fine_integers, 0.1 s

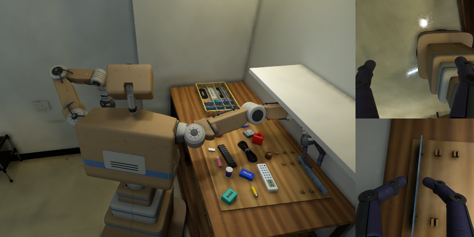R 116 -843 80, -54 -30 -79, -39 92 -8, 26, tips 0 -22 146, 0 21 147. L 306 270 25, 0 0 -100, 0 -100 0, 126, tips 0 75 146, 0 -74 147. Base. Camera -715 -356 882, 78 15 -60, 20 -98 1
11619,-84288,7954,4734,-24576,2637,2560,0,-2163,14590,0,2058,14692,30627,27018,2519,31409,44,-42,12610,0,7456,14602,0,-7401,14657,0,0,0

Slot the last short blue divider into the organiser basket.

10926,-84291,7077,3944,-25168,2864,2549,0,-2187,14577,0,2069,14687,30620,27015,2504,31409,43,-50,12610,0,7456,14602,0,-7401,14657,-13,-10,-5
